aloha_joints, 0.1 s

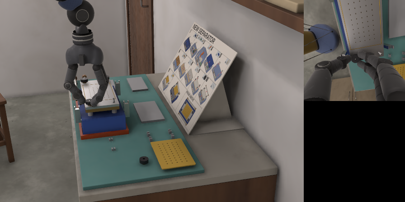R joints 140 25 -126 127 -55 30 -161, 583 -81 135, 0 0 -100, 98 -21 0, 17, tips 0 -20 177, 15 19 179, -15 19 178. Torso joints 525. Base. Camera 577 -1286 650, 15 90 -41, 98 -18 -2
[2.450, 0.438, -2.193, 2.213, -0.959, 0.516, -2.818, 0.11, 0.000, -0.020, 0.177, 0.015, 0.019, 0.179, -0.015, 0.019, 0.178, 0.525, 0.000, 0.000, 0.000]

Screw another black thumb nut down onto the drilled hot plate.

[2.454, 0.437, -2.196, 2.215, -0.956, 0.518, -2.929, 0.00, 0.000, -0.018, 0.177, 0.015, 0.017, 0.178, -0.015, 0.015, 0.179, 0.525, 0.000, 0.000, 0.000]
